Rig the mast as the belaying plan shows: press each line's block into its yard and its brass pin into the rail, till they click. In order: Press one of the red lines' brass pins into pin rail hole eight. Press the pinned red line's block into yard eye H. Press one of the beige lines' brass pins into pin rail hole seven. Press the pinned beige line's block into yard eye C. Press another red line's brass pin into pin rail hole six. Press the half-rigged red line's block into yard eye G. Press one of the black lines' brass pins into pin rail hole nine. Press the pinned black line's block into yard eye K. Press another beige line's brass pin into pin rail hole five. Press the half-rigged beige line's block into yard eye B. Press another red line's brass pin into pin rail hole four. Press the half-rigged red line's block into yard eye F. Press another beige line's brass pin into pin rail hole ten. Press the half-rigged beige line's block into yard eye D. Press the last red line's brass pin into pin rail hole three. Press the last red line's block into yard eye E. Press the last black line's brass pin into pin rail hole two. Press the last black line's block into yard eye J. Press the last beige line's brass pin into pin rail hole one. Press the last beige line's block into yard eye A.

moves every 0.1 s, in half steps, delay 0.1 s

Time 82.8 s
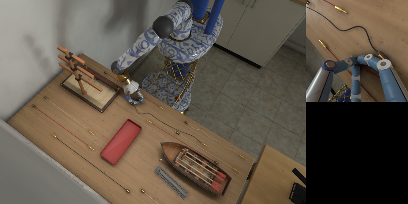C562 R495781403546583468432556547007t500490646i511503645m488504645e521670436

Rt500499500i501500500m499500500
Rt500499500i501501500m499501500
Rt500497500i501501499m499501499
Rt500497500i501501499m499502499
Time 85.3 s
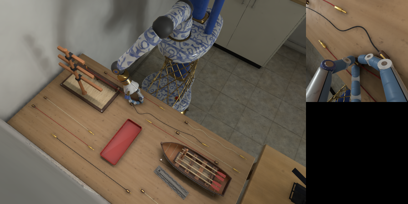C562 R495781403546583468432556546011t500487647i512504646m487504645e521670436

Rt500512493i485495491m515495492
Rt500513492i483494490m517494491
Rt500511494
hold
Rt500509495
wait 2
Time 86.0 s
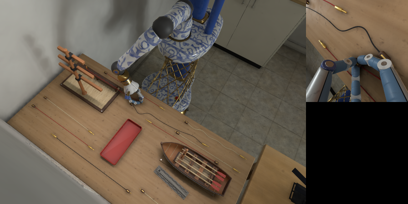C562 R496781402546582468432557546007t500490644i511503644m488503644e521670436

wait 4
R502502500t500509496i483495491m517495491
R502498500
R502490500
R500480500i482495490
R500470500
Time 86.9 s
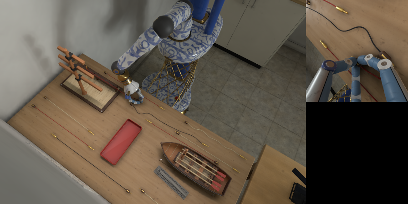C562 R496780402546583468432556547006t500491645i511504644m488504644e521669436

R500462500
R500466500t500507496m518495490
R500474500
hold
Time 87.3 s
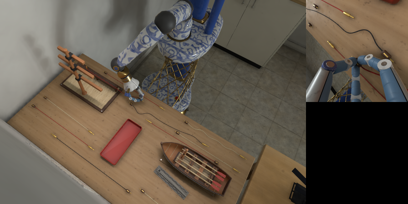C562 R496773402546583468432556547006t500491645i511504644m488504644e523664438

R500496500
hold
hold
R496488504500504500500
R493474511502508502500
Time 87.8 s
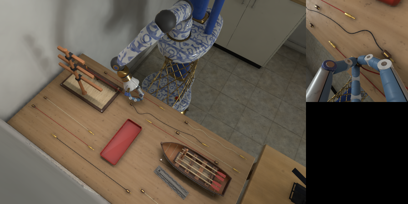C562 R496772402546583468432556547006t500491645i511504644m488504644e523663438

R485454517504516504500i481495489m519496489
R480438523504522504500e524452522
R476418530506526504500e530442530
R472406532506530504500e535434540
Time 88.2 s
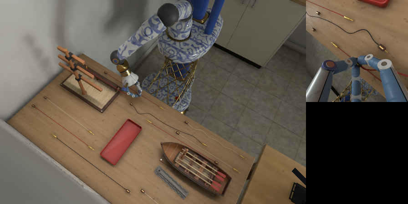C562 R492761406540585464437553557006t500491645i511504644m488504644e528653443

R470400534506532504500e535432546
R470402536506532504500
R470402536504532504500
R468400534504534504500
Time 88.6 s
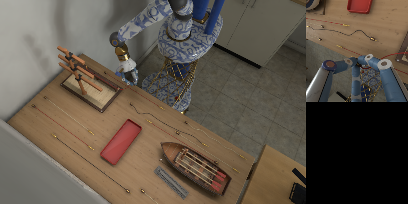C562 R486741413528587460451549572006t500491645i511504644m488504644e535639454

R468400534502534504500
R470404534502532502500e534458552
R468406536502532502500e531464550
R464410534500534502500e527468548
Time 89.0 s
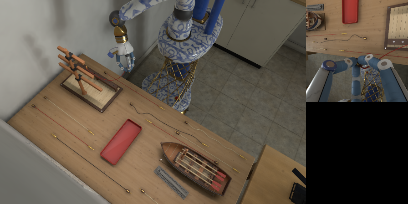C562 R479720421515588455469547582006t500491645i511504644m488504644e542629466

R454426535498534502500
R442446536498532502500
R426474537498532502500t500506497i480496489m520496489
R414494540496534502500
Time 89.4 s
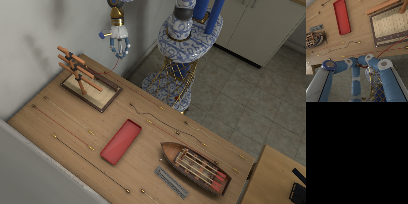C562 R468706428502588452489548587006t500491645i511504644m488504644e542626471

R406508540494534502500m519497490
R402514539494534502500i481496489
R400518541492534503500t500505497e442532474
R402518541492534503500e440534478
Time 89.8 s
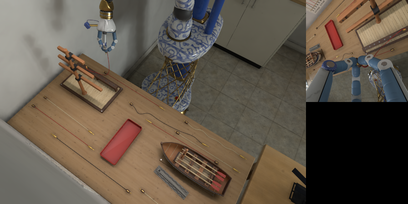C562 R448708436489586450510551585006t500491645i511504645m488504644e531632466

R400518541490534503500m520497489e437536486
R400516541490532503500i480496488e433536492
R400516539488532503500e434536496
R406516534488530503500i480496489e438536502
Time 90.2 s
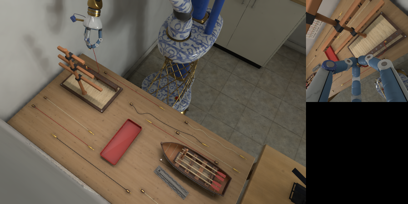C562 R426711445477582448529557577006t500491644i511504644m488505644e517639464

R415518524490526503500e444536502
R426518509492522503500t500504498e452536501
R443516490494514502500e464532496
R458516477496508500500e471530492
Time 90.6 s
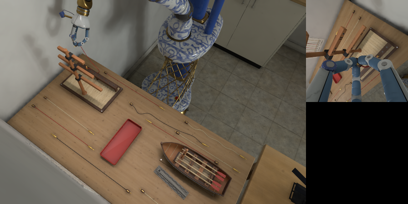C562 R409715449467579448542561567006t500491645i511504644m488505644e506647464

R468514468e479526489
R476512470498502502500e485522491
R484508475
R493504484
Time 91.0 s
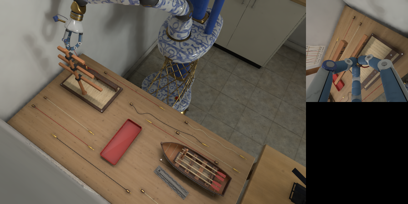C562 R403717443466578448543563565006t500491645i511504644m488505644e503652462

R495502492
hold
Rt500503498
Ri480496488
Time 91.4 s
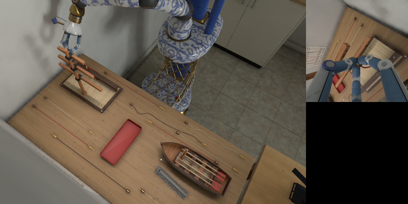C562 R402718441465578448543563565006t500491645i511504644m488505644e502652462

Rm520496488
hold
Rt500503499
R498498494502500502500
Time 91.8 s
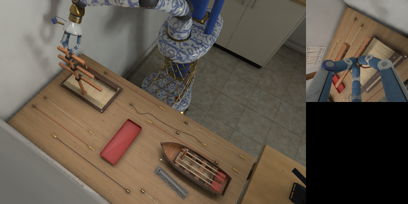C562 R402718441465578448543563565006t500491644i511504644m488505644e502652462

R493496486506502504500
R491496483506502506500
R491496485506502506500
R491498489
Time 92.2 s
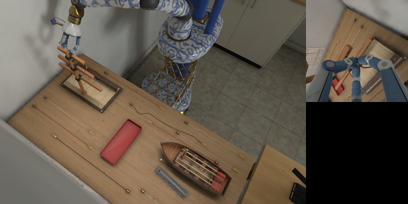C562 R400717439462578451542562567006t500491645i511504644m488505644e503653460

R493500490502500502500i479496488
R496500494
R498500496m521497488
R498500496496500494500
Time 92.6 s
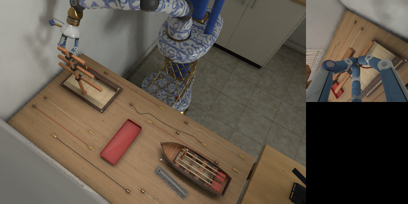C562 R399717437462579452541561568006t500491645i511504644m488505644e503654459

R496502496491500489500
R494502500487500481500i479497488
R494502500485500479500
R498504498494500496500m521496488
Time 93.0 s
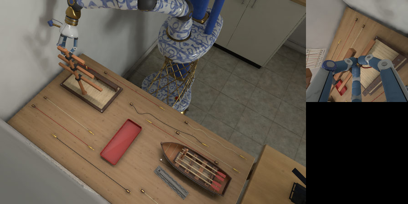C562 R398717437469579447547561563006t500492645i511505644m488505644e497657464

R502502496505500518500
R505500492511500521500
R501500492513500513500
R496500496506500502500
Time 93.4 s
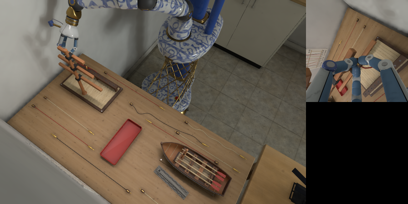C562 R399717436463578449543563565006t500492644i511505644m488505644e502654460

R496500496497500492500
R494502498483500485500
R494504498475500486500
R496504496488500501500e494504502
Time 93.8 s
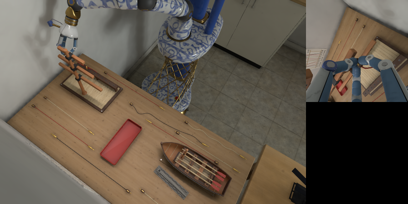C562 R398717436467578447546563563006t500493644i511506645m488506644e499656463

R499502492505500516500
R501502490509500517500
R497502492505500508500
hold
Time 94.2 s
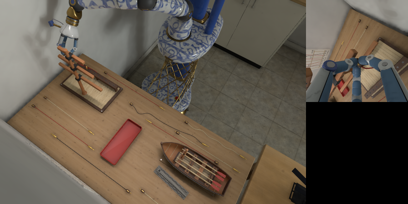C562 R398718436463575445542566562006t500493644i511506645m488506644e501655461

hold
Ri478495487
hold
hold
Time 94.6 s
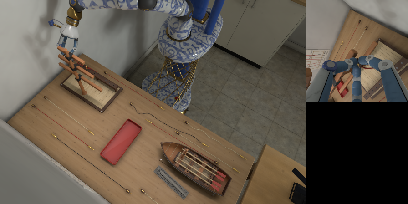C562 R398718436463575445542566562006t500493644i511506645m488506644e501655461

hold
hold
hold
hold
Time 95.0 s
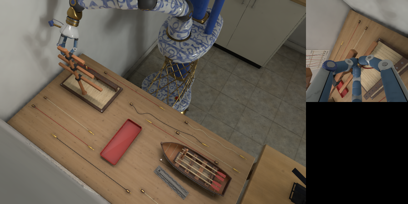C562 R398718436463575445542566562006t500493644i511506645m488506644e501655461

R500500494508500503500t500502499i474493483m525492483
R499500492514500505500t500503499i473492482m527491482
R497500492506500502500m525492483
R496504496490500495500i474493483
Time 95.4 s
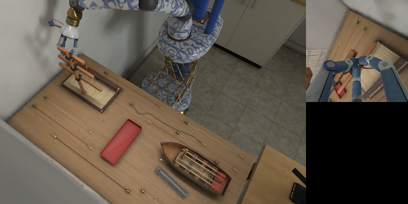C562 R398717436462577450541563566005t500493644i511506644m488506644e502655460

R494506498479500487500
R494506496477500485500
R495504492494500496500
R497502488513500511500
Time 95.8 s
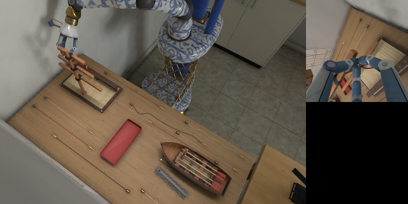C562 R398718436467573440547568557005t500494644i511506644m488506644e498656464

R499502488513500513500m526492483
hold
hold
Ri473493482
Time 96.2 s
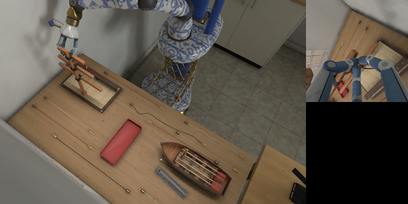C562 R398717436463575445542566562005t500494644i511506644m488506644e501655462

hold
hold
R498502494506498498500i472492480m527491481
R500500496512500493500m528491481
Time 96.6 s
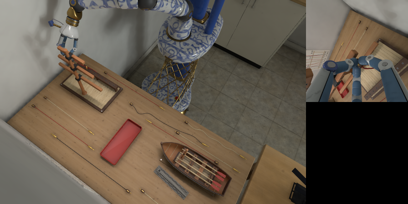C562 R398717436463576446542565563005t500494644i511506644m488506644e500655462

R502500498t500503498i471492480
R502502500506500498500t500503499i477494486m522493486
Rt500501499i492498496m508498496
Rt500500499i500501500m500501500
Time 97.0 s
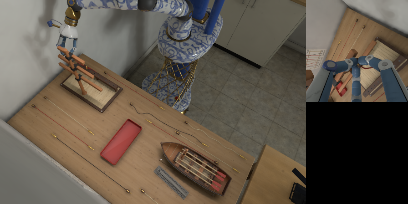C562 R398717436465579450544561566006t500493644i511505644m488505644e500655461

Rt500499500i501501500m499501500
Rt500498500i501501500m499501500
Rt500497501i501501500m499502500
Rt500496501i502502500m498502500
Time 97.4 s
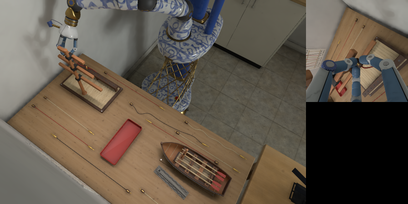C562 R398717436465579450544561566011t500491644i513507645m485507645e500656461

Rt500497500i502502499
Rt500498500i502501500
Rt500494501i501501501m499501501
R500498502t500493502i501501502
R504498506i501501502m500501502
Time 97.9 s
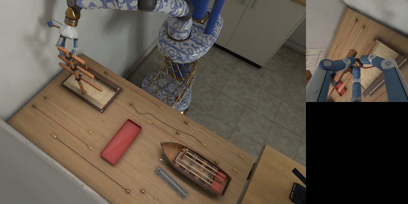C562 R398717436465579450544561566018t500485645i516508645m483508645e500656461

R509500511t500497501i501501501m500501501
R513500519498500500500
R516500523494500500500t500499500e512486503
R516502525486504505500
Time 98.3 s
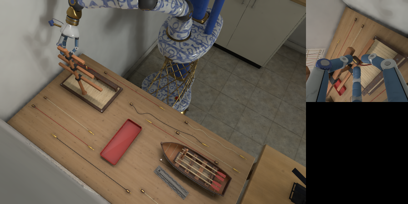C562 R400717439465579449544562565022t500481646i517509646m483509646e502653462

R515504521476508508500m499501500
R513506519465510512500
R511508517455510515500
R509510515451510513500e486492529
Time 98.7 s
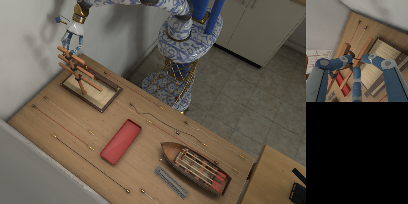C562 R403718443457564437543576548023t500481646i517510646m483510646e504647467

R509512515449510513500e476506524
R509512513449508513500e468518524
R507510514449506513500t500502500i498499500m502499500e460528525
R505508510451504513500t500504500i496498500m504498500e455538521
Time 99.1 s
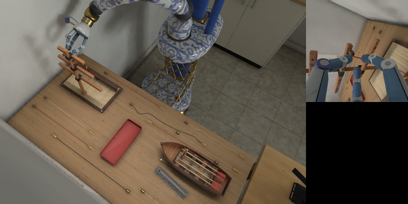C562 R405720445448537423537591519024t500480646i517510646m482510646e499649470

R502508506453504511500i496498500
R500506500462502509500t500504500i496498500m504498500
R498502498472500506500t500504500i496498500m504498500
R498500498486500503500t500504500i496498500m504497500
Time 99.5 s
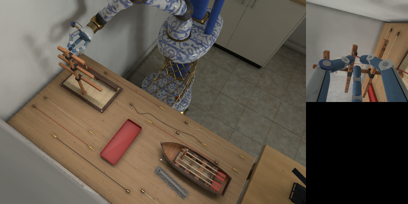C562 R405721446444505417530594485014t500485646i512507647m487508646e490658475

Rt500504500i496497500m504497500
Rt500504500i496497500m504497500
R500500498t500504500i495497500m504498500
Rt500504501i495497500m505498500
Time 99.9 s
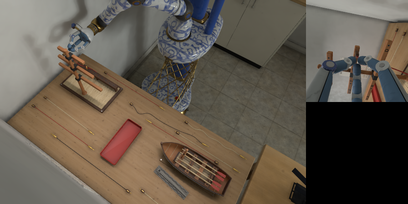C562 R405720446444501417529594482003t500491646i508504647m491505647e489658475

Rt500504501m505498500
Rt500502499i496498498m503498498
R500500498t500505497i492496496m507496496
Rt500506497
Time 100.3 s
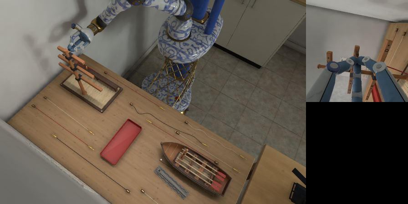C562 R405720445444501417529594482000t500492647i506504648m493504647e489659475

Rm507496497
Ri493496496
hold
R498498496498500500500
R493498486498498500500
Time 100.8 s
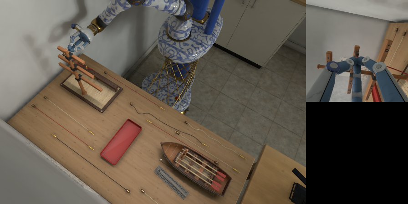C562 R405720445444501417529594481000t500493647i506504648m493504648e489659475

R489498479498498500500
R486500477t500505497
R487498479m506496496
R487500481t500510494i485492491m513492491
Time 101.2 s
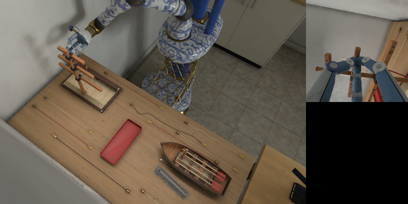C562 R402720440445500417529594481000t500493647i506503648m493504648e489660474

R489500481t500524485i470483475m529484476
R484500475t500534474i460477457m539478458
R484498471t500534472i460476454m540478456
R486500473i460476455e499510486
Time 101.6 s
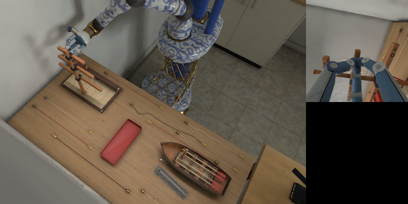C562 R400720439444500417529594481000t500494646i504503646m494503646e488661474

R486500471t500531476i463478461m537479462
Rt500530477i463478462m537479463
Ri463478461m537479462
Rt500531476i462478460m538479461
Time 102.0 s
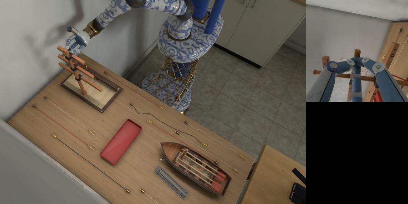C562 R400720439444500417529594481000t500495646i504503646m494502646e488661473

Rt500532475i462477459m539479460
Rt500532474i461477457m539478458
R486500473t500529478i464479463m536480464
R488500475t500516489i479487482m522488482
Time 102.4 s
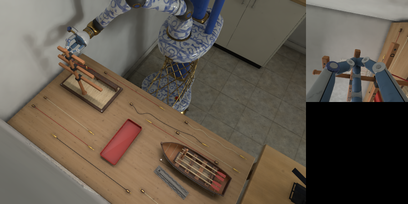C562 R400720439444500417529594481000t500495646i504503646m494502646e488661473

R491500479t500498498i500499497m502500497
R495498484t500492501i508504501m494505501
R502498496i509505502m492506502
R511498509t500496501i509506503m492506503
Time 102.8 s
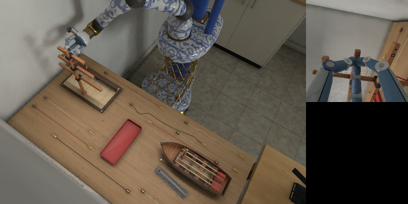C562 R401720438445500417529594481004t500487647i508504644m492504644e488661473

R518500523i509506503m492506503
R525500538i503502501m498501501
R529500546i499500500m501499500
R534498552i497499500e501490514
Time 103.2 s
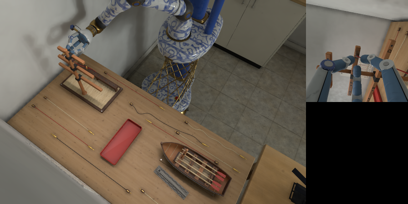C562 R405720445444500417529594481015t500486647i514508647m486508647e489658476

R538496558i498499500e501490514
R542494563
R540492561
R536490556
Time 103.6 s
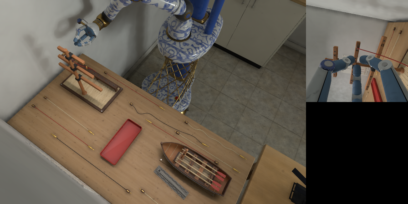C562 R414719458444500417529594480013t500486647i512508647m488507647e489655480

R529492544
R520494531
R513496519
hold
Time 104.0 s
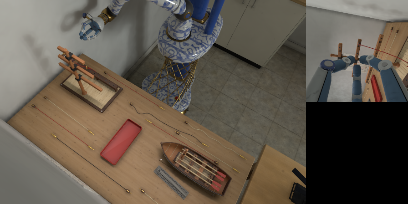C562 R418718465444500417529594480012t500486647i512507647m488507647e489653483

hold
hold
B500502500
B500508500
B500517500
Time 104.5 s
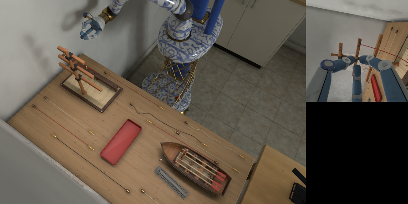C562 R419718465445500417529594480012t500486647i512507647m488507647e490653483

B499526500
B499534500
B499541500
B499547500
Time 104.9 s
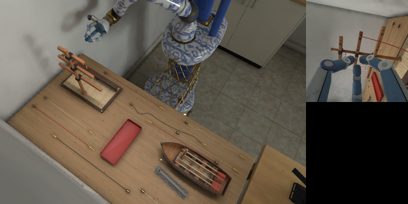C562 R429718459445500417529594480012t500486647i512507647m488507647e502653476

B499552500
B499556500
R500498500 B499558500
B499558500
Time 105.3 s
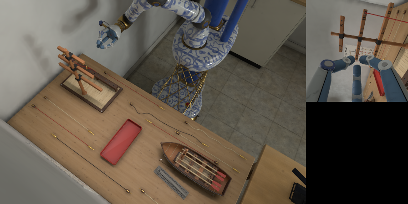C562 R447718447445500417529594481012t500486647i512507647m488507647e521653463

B499556500
B499553500
B499549500
B499545500
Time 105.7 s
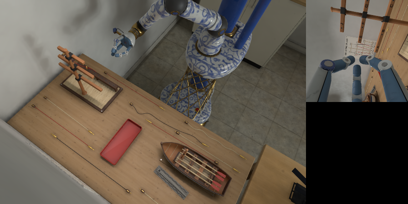C562 R467717435445500417529594481012t500486647i512507647m488507647e540653451

B499537500
B499529500
B500521500
B500513500
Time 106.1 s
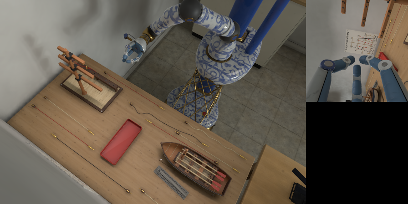C562 R480718427445500417529594481012t500486647i512507647m488507647e551653444

hold
hold
hold
hold
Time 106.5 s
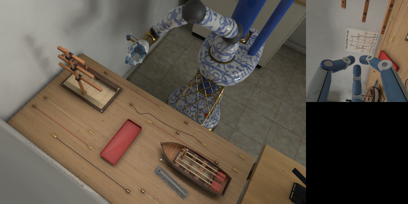C562 R481718426445500417529594480012t500486647i512507647m488507647e552653444

hold
Rt500493502i506503502m494503502
Rt500473506i523513506m477513506
Rt500454505i543525504m457525504
